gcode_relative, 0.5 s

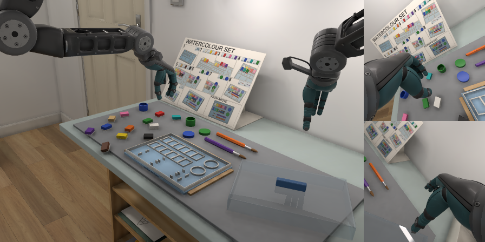R 285 -310 179, -1 0 -100, 99 14 -1, 96, tips 15 -12 123, 21 106 124, 4 106 125, -13 107 122. L 320 167 139, 0 0 -100, -99 14 0, 36, tips 15 -21 124, 23 -72 126, 6 -73 125, -10 -40 67. Base. Camera -558 -419 507, 79 46 -41, 51 -86 3

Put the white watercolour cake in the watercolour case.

T2 G91 G1 X0.0 Y0.0 Z0.0 A0.0 B0.0 C0.0 S36.2
M100 (base) -8.0 -27.0 9.0
